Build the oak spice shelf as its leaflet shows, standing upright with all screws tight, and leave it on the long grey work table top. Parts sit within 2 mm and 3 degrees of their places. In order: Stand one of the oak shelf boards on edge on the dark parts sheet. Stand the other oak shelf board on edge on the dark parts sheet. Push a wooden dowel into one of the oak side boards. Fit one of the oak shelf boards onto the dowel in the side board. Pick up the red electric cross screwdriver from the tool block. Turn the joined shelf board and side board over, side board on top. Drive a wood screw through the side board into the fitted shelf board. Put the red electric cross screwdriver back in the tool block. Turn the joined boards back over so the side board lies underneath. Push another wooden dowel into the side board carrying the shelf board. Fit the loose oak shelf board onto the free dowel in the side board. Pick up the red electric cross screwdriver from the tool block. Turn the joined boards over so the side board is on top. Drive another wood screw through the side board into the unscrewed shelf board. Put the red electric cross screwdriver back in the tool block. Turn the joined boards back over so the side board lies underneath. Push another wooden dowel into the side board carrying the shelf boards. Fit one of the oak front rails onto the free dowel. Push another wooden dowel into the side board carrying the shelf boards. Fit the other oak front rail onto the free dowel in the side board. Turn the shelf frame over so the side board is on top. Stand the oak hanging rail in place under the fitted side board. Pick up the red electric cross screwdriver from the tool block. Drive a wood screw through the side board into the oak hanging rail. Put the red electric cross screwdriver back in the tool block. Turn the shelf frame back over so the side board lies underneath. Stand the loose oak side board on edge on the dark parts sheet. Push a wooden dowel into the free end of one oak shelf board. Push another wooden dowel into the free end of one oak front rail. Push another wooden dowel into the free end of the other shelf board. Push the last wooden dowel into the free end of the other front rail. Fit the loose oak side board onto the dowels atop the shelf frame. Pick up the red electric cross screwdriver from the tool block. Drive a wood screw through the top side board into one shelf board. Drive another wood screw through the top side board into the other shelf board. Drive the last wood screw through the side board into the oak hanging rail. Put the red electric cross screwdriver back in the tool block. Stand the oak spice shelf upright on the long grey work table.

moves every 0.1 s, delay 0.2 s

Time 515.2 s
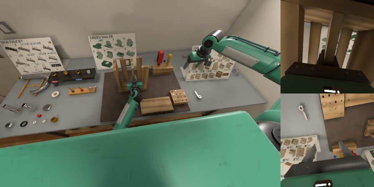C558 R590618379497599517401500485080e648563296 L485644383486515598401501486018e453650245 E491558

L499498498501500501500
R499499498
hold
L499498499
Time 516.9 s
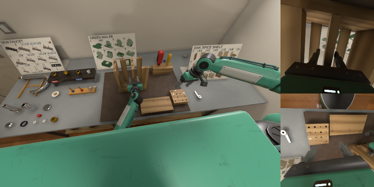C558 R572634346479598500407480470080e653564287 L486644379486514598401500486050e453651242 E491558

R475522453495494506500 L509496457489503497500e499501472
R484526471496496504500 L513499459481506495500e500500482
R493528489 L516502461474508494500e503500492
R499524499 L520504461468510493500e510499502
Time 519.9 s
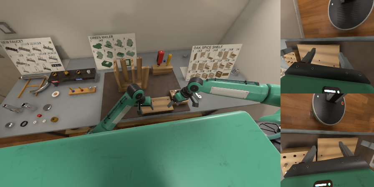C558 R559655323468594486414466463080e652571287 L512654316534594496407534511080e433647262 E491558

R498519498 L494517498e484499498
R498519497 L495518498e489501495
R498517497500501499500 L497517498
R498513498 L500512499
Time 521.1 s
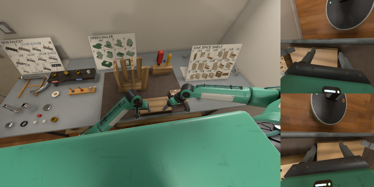C558 R552668321469594487413467464080e647580293 L507666315534594496407534511080e423647259 E491558

R499499501 L488499500
R501500512 L492499510
R499499524 L494499523
R496499532 L494500532
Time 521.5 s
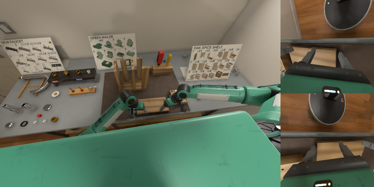C558 R549668321469594487413467464080e645581296 L501666314534594496407534511080e418647257 E491558

R495499534 L494500534
R494499529 L495499529
R494499522 L497498522
R494499512 L501498513
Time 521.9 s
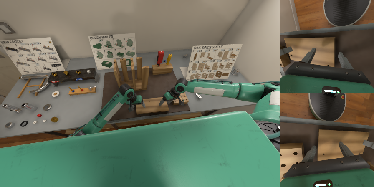C558 R547668333469594487413466464080e641583300 L498666326534594496407534511080e419645264 E491558

R494498503 L504499505
R494499499 L504500500
R494498498 L503499499
R496495498 L502495499
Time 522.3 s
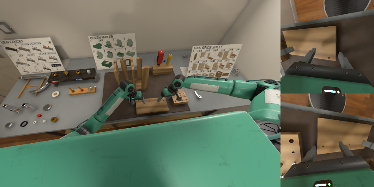C558 R545668340469594487413466464080e638585304 L499666333534594496407534511080e421643269 E491558

R496489498 L501489499
R497482498 L502482498
R497478496 L502477497
R498477495 L503476496
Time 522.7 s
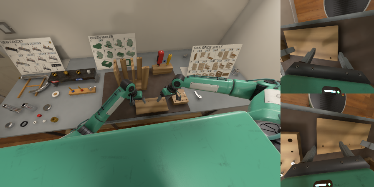C558 R544666340469594487413467464080e638584304 L499665333533594496406533510080e422643270 E491558

R498477493 L503476494e496494511
R498478491 L503478492501500498500e488491514
R497479489e505489498 L502479490e485489515
R497480487 L502480488e486489514
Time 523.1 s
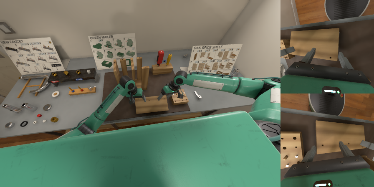C558 R545657338470594488413467464080e640581303 L499656332533594496406533510080e421641273 E491558

R498481486 L503481487e487488514
R499484484 L504483485e487488513
R499486483 L504484483e487488513
R499488482 L504487482e486488512
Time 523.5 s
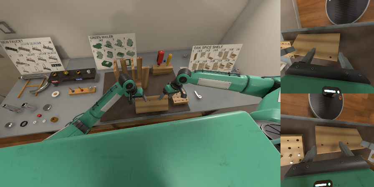C558 R545649334470594488413467464080e643576301 L500648328533594497406534510080e415636278 E491558

R499489481 L504489481e487488511
R499491480 L504491481e489489509
R499493480 L504493480e494494504
R499495480 L504495480e498500498
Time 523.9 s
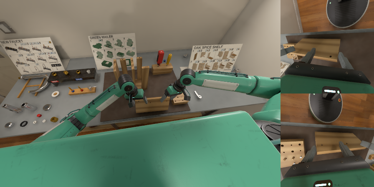C558 R546644327470594488413467464080e646574298 L501643321533594497406534510080e409631283 E491558

R499497480 L504496481
R499498482 L504498483
R498498485 L504499486
R498499489 L503499489
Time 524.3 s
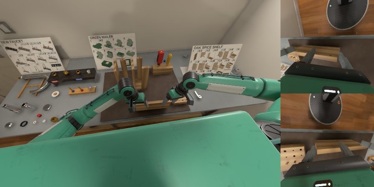C558 R547643320470594488413467464080e648572294 L502641313534594496406534510080e407631283 E491558

R497499492 L503499492
R497499494
hold
hold
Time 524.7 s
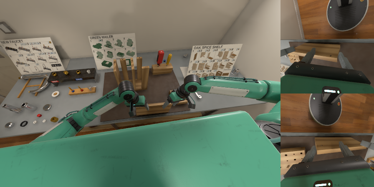C558 R548643316470594488412467464080e650571292 L503642309533594496406534510081e407632282 E491558

hold
R496499496 L502498496
R497499494 L502498494
R498498492 L501498493
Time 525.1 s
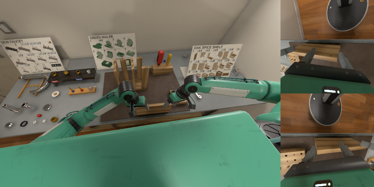C558 R548643315470594488413467464080e650571292 L503642309533594496406534510081e407632282 E491558

R500498491 L500498492
R503498494 L497498493
R506495497 L494496496
R506481499 L492483498e489485514
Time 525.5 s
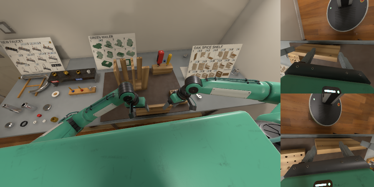C558 R548643313469594488413467464080e650571290 L503641307534594496407534510080e407632281 E491558

R506469501500499500460 L493470499501502500480e485470530
R513474506503495500460 L490470499503510501500e479460536
R521489510507489499460 L485478497506520501500e477463527
R523499511513479498470 L481488496509529501500e475472514
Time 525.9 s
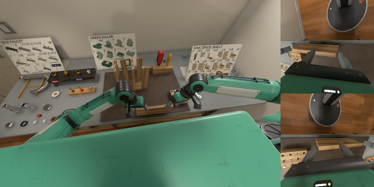C558 R551636313469594487413466463071e653567287 L501635306534594497407534512078e402627286 E491558

R519504510518471498500 L479495495511535501500
R517506509520467498500 L476499496512537501500
R516506509521466497500 L476499496511537501500
R516506510521466496500 L477499497511537501500
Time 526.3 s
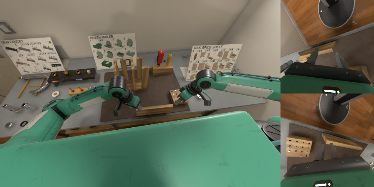C558 R560634318473596496427477435019e656562280 L493629305531595496419529551060e392613293 E491558

R517506510520466495500 L478500496511538501500
R517506510519466493500 L484500497511538502500
R517506509519466491500 L491500498510538502500
R517505509519467489500 L503501501509538502500
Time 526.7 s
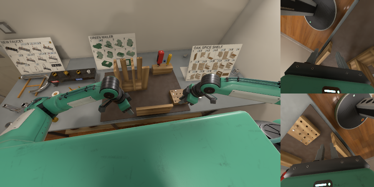C558 R567637323476596512468504405019e659559273 L484629304527596497458515590060e382605292 E491558

R517505510519467488500 L513501503509538502500
R517505510518467487500 L519501504508538502500
R517505510518468486500 L520501503508538502500
R517505509518468485500 L519502503508539501500
